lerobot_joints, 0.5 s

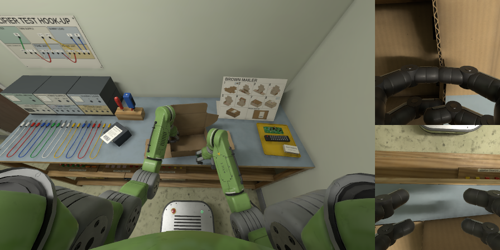R joints -15 -37 61 83 132 135 52, 372 -107 59, 0 5 -100, -6 100 5, 55, tips 19 -37 138, 18 34 135, -18 34 134, -18 -34 135. L joints -11 9 16 88 119 149 43, 498 112 63, 1 0 -100, -4 100 0, 0, tips 19 6 128, 18 -4 128, -18 -1 126, -18 -5 113. Torso joints 792. Base. Camera 103 1 779, 58 1 -81, 2 -100 0
{"right_j1.pos": -14.9, "right_j2.pos": -36.9, "right_j3.pos": 60.7, "right_j4.pos": 83.4, "right_j5.pos": 132.5, "right_j6.pos": 135.2, "right_j7.pos": 52.0, "right_grip.pos": 44, "right_thumb_x.pos": 18.5, "right_thumb_y.pos": -36.7, "right_thumb_z.pos": 137.5, "right_index_x.pos": 18.4, "right_index_y.pos": 34.4, "right_index_z.pos": 134.9, "right_middle_x.pos": -18.4, "right_middle_y.pos": 34.0, "right_middle_z.pos": 134.4, "right_ring_x.pos": -18.4, "right_ring_y.pos": -34.2, "right_ring_z.pos": 135.1, "left_j1.pos": -11.5, "left_j2.pos": 8.9, "left_j3.pos": 16.4, "left_j4.pos": 88.2, "left_j5.pos": 119.1, "left_j6.pos": 148.9, "left_j7.pos": 42.6, "left_grip.pos": 0, "left_thumb_x.pos": 18.9, "left_thumb_y.pos": 5.6, "left_thumb_z.pos": 127.6, "left_index_x.pos": 18.4, "left_index_y.pos": -4.3, "left_index_z.pos": 128.2, "left_middle_x.pos": -18.4, "left_middle_y.pos": -1.2, "left_middle_z.pos": 126.2, "left_ring_x.pos": -18.4, "left_ring_y.pos": -5.1, "left_ring_z.pos": 112.5, "t1.pos": 791.8, "forward.pos": 0.0, "left.pos": 0.0, "turn_left.pos": 0.0}

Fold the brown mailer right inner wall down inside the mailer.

{"right_j1.pos": 7.5, "right_j2.pos": -35.4, "right_j3.pos": 66.4, "right_j4.pos": 76.0, "right_j5.pos": 133.4, "right_j6.pos": 138.7, "right_j7.pos": 26.5, "right_grip.pos": 39, "right_thumb_x.pos": 18.5, "right_thumb_y.pos": -32.9, "right_thumb_z.pos": 131.6, "right_index_x.pos": 18.4, "right_index_y.pos": 32.3, "right_index_z.pos": 130.9, "right_middle_x.pos": -18.4, "right_middle_y.pos": 32.5, "right_middle_z.pos": 131.0, "right_ring_x.pos": -18.4, "right_ring_y.pos": -32.2, "right_ring_z.pos": 130.1, "left_j1.pos": -11.5, "left_j2.pos": 9.2, "left_j3.pos": 15.6, "left_j4.pos": 87.7, "left_j5.pos": 119.8, "left_j6.pos": 148.1, "left_j7.pos": 43.3, "left_grip.pos": 0, "left_thumb_x.pos": 18.9, "left_thumb_y.pos": -13.2, "left_thumb_z.pos": 115.4, "left_index_x.pos": 18.4, "left_index_y.pos": 23.2, "left_index_z.pos": 106.1, "left_middle_x.pos": -18.4, "left_middle_y.pos": 17.8, "left_middle_z.pos": 110.1, "left_ring_x.pos": -18.4, "left_ring_y.pos": -9.1, "left_ring_z.pos": 119.5, "t1.pos": 791.6, "forward.pos": -0.1, "left.pos": 0.0, "turn_left.pos": 0.0}
